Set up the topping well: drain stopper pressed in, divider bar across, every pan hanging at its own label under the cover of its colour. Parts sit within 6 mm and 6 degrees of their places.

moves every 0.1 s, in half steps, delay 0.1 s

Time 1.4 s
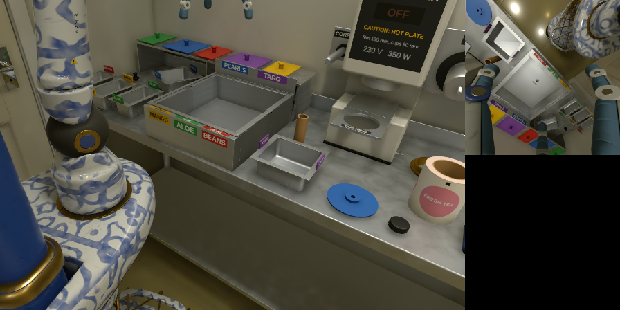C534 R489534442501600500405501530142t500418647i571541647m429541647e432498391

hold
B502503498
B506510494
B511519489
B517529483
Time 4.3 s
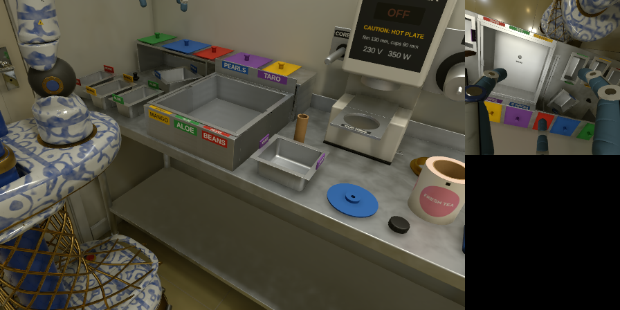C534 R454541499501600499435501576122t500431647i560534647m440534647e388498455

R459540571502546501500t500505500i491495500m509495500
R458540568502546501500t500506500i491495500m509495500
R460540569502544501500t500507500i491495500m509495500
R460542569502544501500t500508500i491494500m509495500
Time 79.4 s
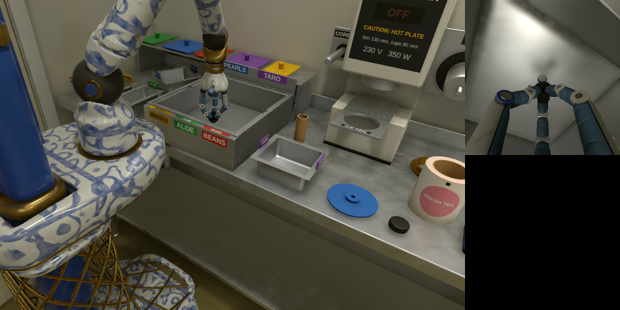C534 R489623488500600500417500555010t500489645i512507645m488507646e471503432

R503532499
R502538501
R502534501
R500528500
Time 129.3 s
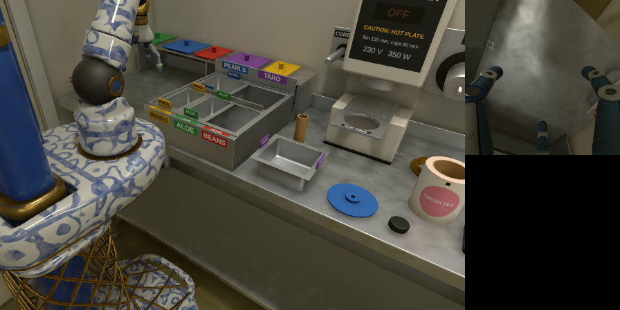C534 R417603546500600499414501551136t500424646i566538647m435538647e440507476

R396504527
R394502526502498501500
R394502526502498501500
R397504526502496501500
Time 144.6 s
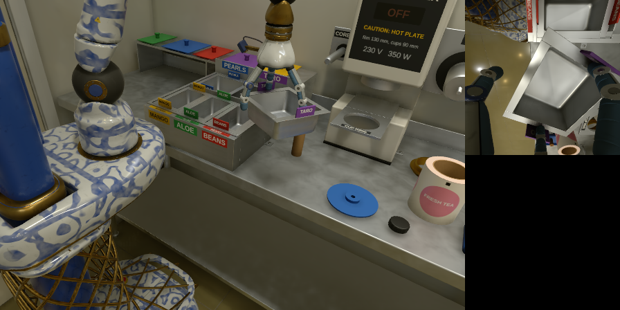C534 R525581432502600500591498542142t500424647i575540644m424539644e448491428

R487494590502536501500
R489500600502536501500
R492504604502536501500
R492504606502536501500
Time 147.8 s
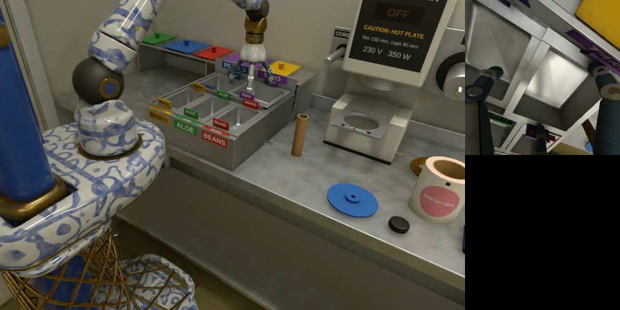C534 R519607513500600499583500444142t500424647i575540644m424539644e464510465

R496506495
R497506496
R499506497
R500506500
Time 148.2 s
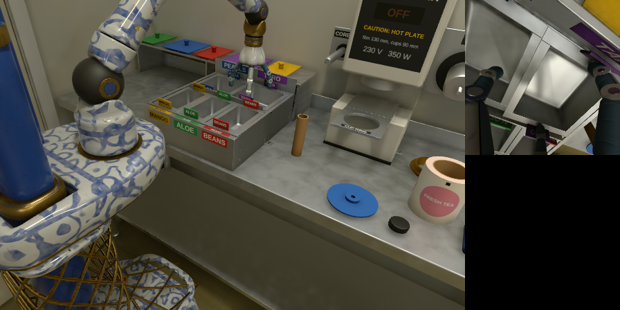C534 R519609513500600499583500444142t500424647i575540644m424539644e464510465

R502504501
R502502501
hold
hold
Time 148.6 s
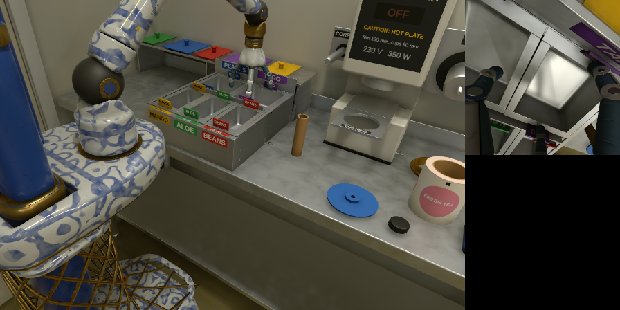C534 R519610513500600500583500444142t500424647i575540644m424539644e465510465

R498502499499500502500t500503500i489497503m511498503
R498504499t500509500i484494503m516495503
Rt500509500i483494503m517495502
R500498500t500507500i486494501m514495501
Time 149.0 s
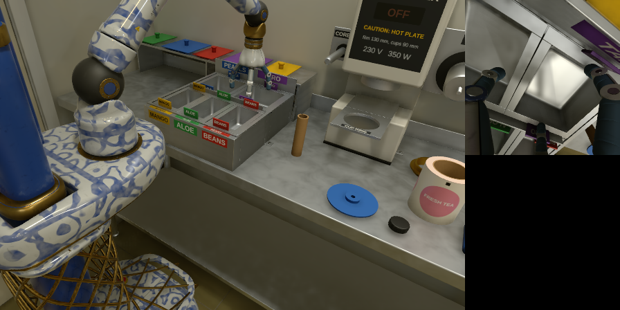C534 R519610513500600500583500444132t500430647i567537646m433537646e465510465

R500482500t500504500i488494501m510495500
R500464504500498500500t500503500i489494500m510494500
R498446517505496496500t500503500i489494500m510494500
R497438532509494491500t500505500i490494500m510494500
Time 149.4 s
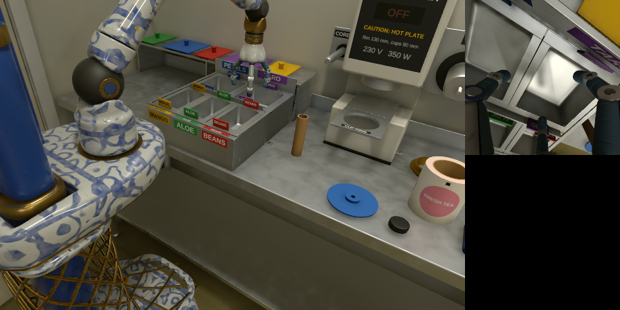C534 R519605514500600500583500445107t500436647i552530647m447530647e464510464

R496442556514492485500t500507500i489494500m510494500
R496446574518490482500t500509500i489494500m510494500
R493452584518492482500t500509500i490494500m510494500
R491458588516494486500t500509500i490494500m511494500
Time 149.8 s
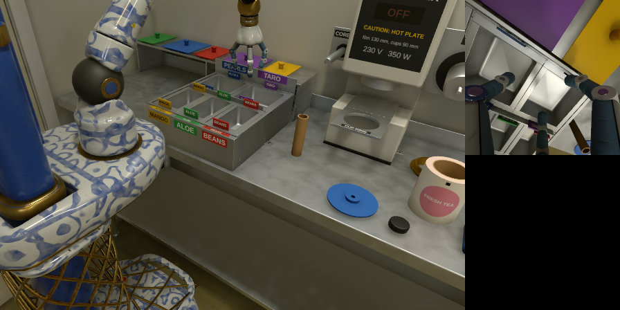C534 R518592527511599511586496450084t500444647i540523647m459523647e459506463

R491464592514498491500t500508500i490494500m511494500
R492470595511504497500t500509500i496498500m505497500
R491478596509506500500t500512500i495498500m505498500
R492482595507508504500t500512500i497499500m503498500
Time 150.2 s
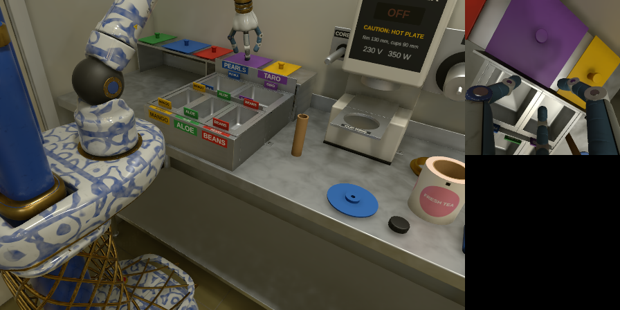C534 R517585547516597519586496449062t500455647i531518647m469518647e457509470

R494494585507508504500t500504499i494497499m506497499
R497506571505506503500t500516495i479487491m522487491
R501518546t500504500i500499500m501500500
R503524524t500513497i488493496m512493496
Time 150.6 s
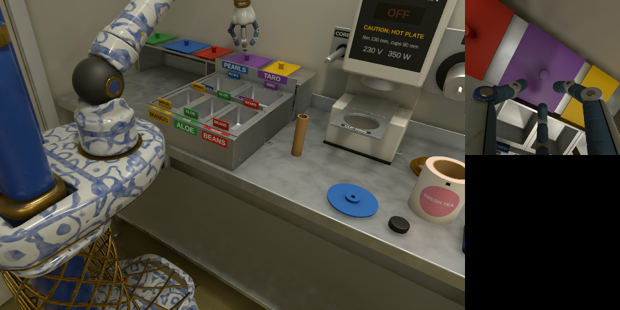C534 R515585564515596522583500445035t500468645i519511643m481511643e460522482

R503516508t500496502i511506504m489506504
Rt500497501
R500500500i510506503
Rm495503501
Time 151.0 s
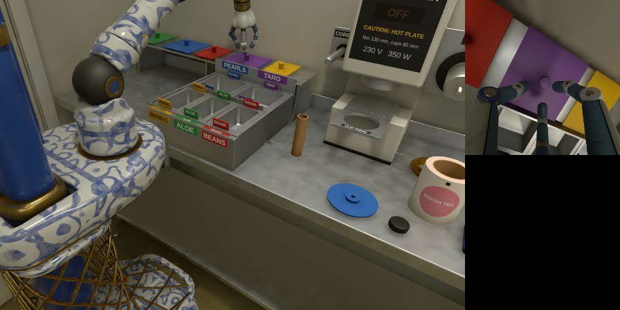C534 R516588566515596522583500445044t500469646i525514646m475514646e461526484

R502502501t500502500i498499500m502499500
R506518505502502501500t500504500i496498500m504498500
R511534510t500504500
R511542513501502498500t500504500i496498500m504498500
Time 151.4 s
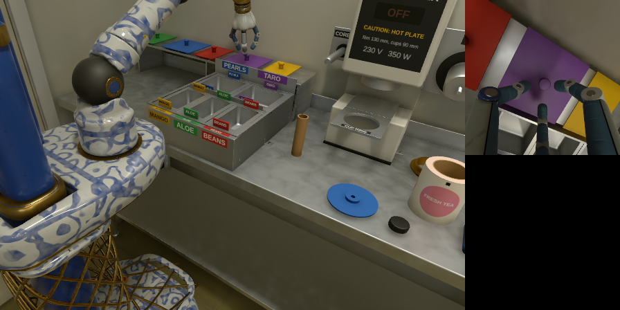C534 R517590567515596523583501444043t500470646i525515646m475514646e462527485

R510536512501502498500t500504500i496498500m504498500
R505522507t500504500i496498500m504498500
Rt500504500i496498500m504498500
Rt500504500i496498500m504498500
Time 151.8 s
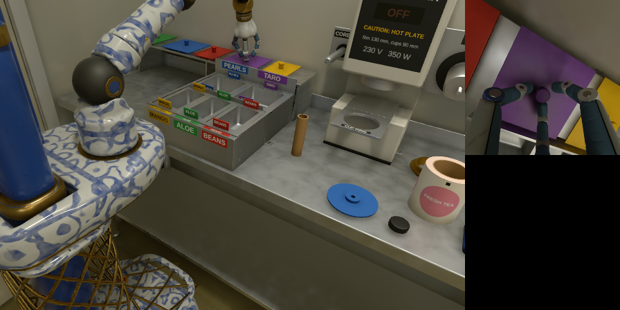C534 R518597569515596523582500443033t500475646i521512647m479512646e463531487

Rt500504500i496498500m504498500
Rt500504500i496497500m504498500
Rt500504500i496497500m504497500
Rt500504500i496497500m504497500
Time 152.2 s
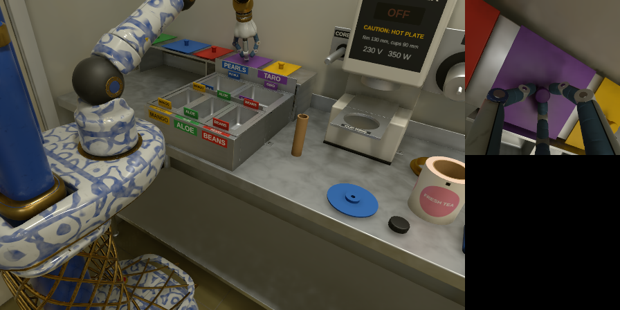C534 R518597569515596523582500443024t500480646i517510647m483510646e463531487

Rt500504500i499500500m504497500
Rt500499500m504498500
Rt500505498i492495496m506496497
Rt500514493i480488488m517490489
Rt500520490i475485484m522487484
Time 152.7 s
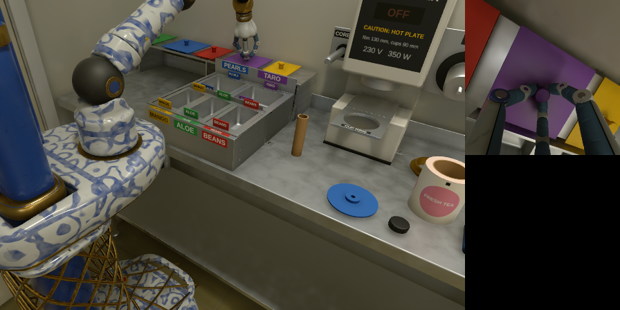C534 R518596569515596523582500443018t500481647i516509647m487507647e463531487

hold
Ri477487485m520489486
Rt500517491
hold
R500496500m520490487
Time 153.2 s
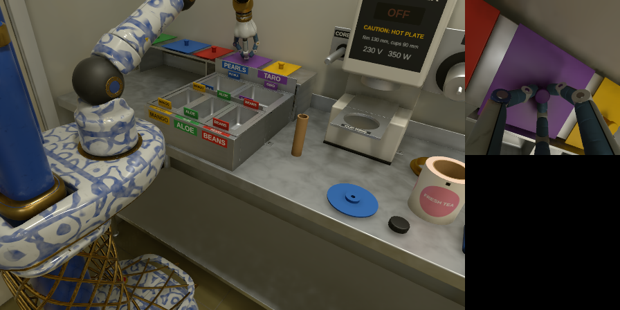C534 R518597569515596523582500443015t500484646i515508646m488506645e463531487

R500480500
R500460500
R498440495
R494430486
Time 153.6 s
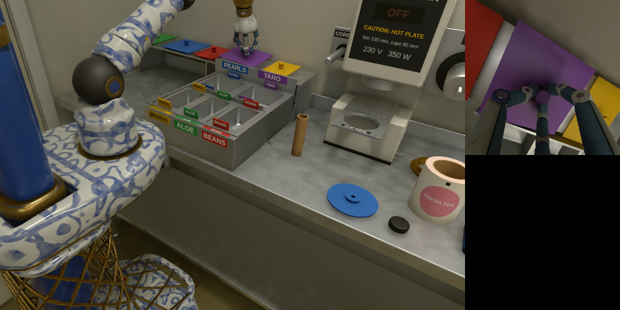C534 R518591569515596523582500443014t500484645i514508646m488507645e463531487

R487442464498500499500t500518490i474485482m523488484
R483464442496500500500t500520488i471484479m526486481
R496490421490500502500t500522487i469482476m528485478
R515510409485500503500i471484477m527484478e502458456
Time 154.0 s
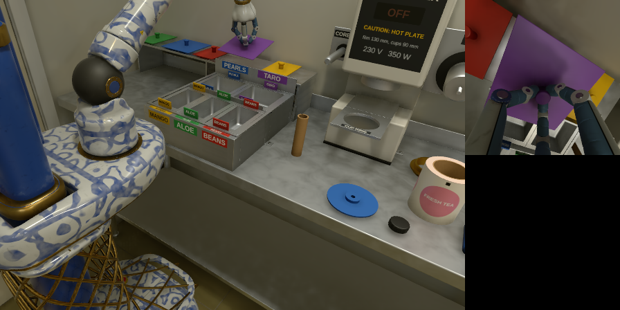C534 R516581560516596521582499443012t500486644i512507645m489507645e460521481

R524520402487496503500i471484478m527483478e509460448
R522518397494492504500e502452440
R516512394499488502500e495450435
R518512395499488502500
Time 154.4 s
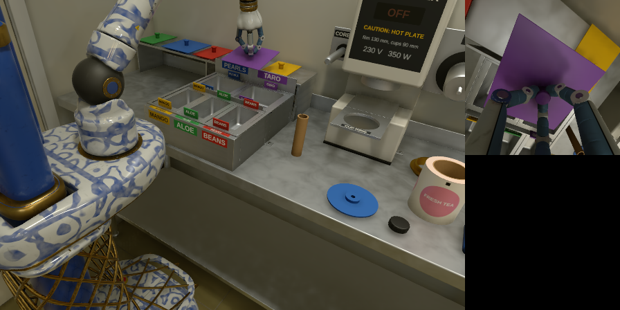C534 R520585538513598516585497447012t500486644i512507645m489507645e460510469

R521514394498494504500
R523516399496502507500
R522522410493510510500
R522530426490514511500
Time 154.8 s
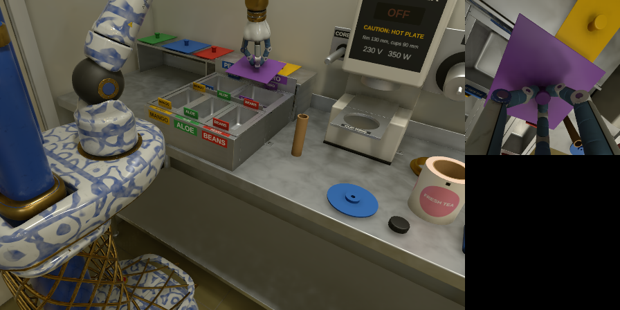C534 R524588516510598515586499449012t500486644i512507645m489507645e459503457

R517534455492510507500
R508534480
R501520494497502501500
hold
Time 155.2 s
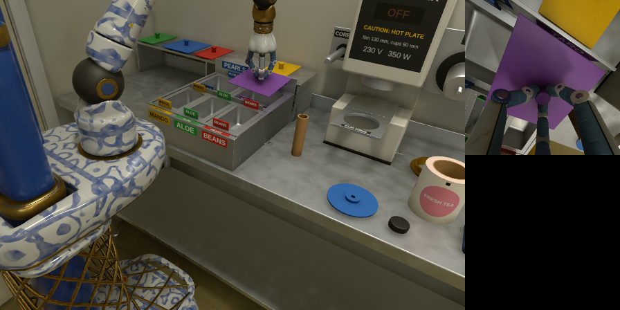C534 R527595507506599510583501444012t500486644i512507645m489507645e462504455

hold
hold
R499506502499500497500
R499512502501500494500
R499516502499498493500
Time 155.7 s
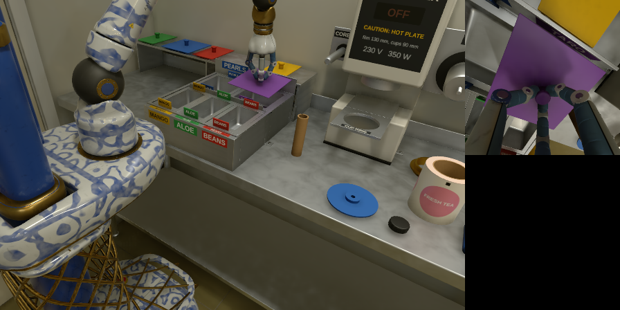C534 R527596507507599509583500444012t500486644i512507645m489507645e462504456

R500516500499498493500
R500518500
R499520497
R497518496
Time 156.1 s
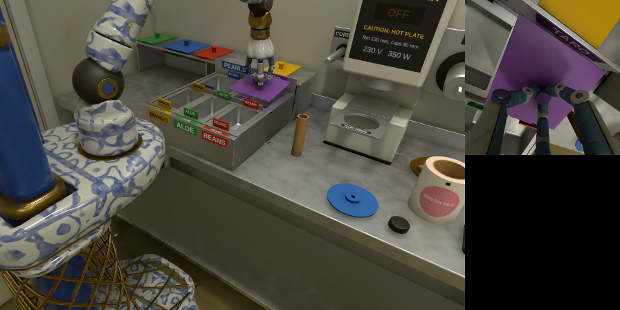C534 R527600507511599509583496444012t500486644i512507645m489507645e461504457

R496516494
R497516496497500501500
R502516501494500504500
R504518505490500506500
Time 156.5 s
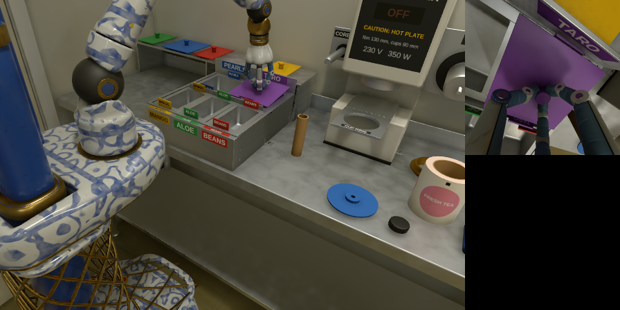C534 R527604506511599508583496444012t500486644i512507645m489507645e462505457

R502518505489500508500
R502514505492500507500
R501510503
R500506500
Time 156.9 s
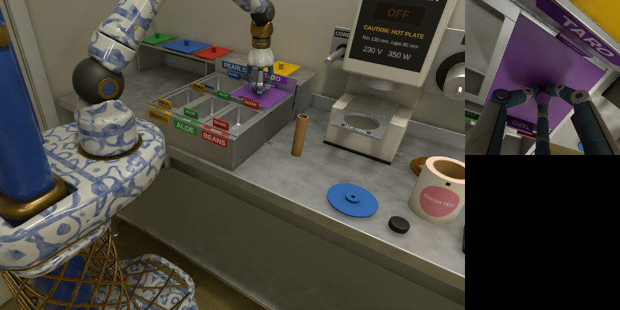C534 R527608507506600501583496445012t500486644i512507645m489507645e466509462

hold
hold
Rt500520489i471485478m527482478
Rt500515492i477488484m521486484
R500502500t500505498i492496496m508495496
